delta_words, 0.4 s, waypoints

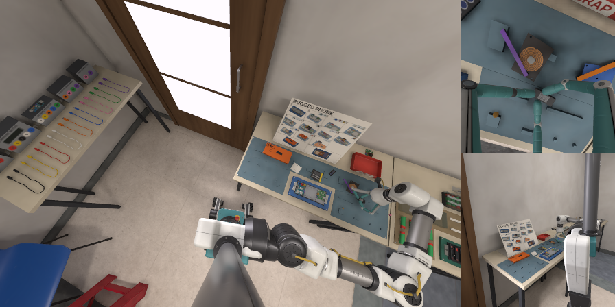R 734 949 77, 0 100 1, 84 0 -55, 16, tips 0 -12 166, 15 7 167, -13 6 167. Base. Camera 946, -1 93 36, 100 1 0

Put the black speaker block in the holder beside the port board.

R left 60 up 33 near 2 tipnear 1 ccw 3 close 15t500500500i496499498m503499498 B500500500
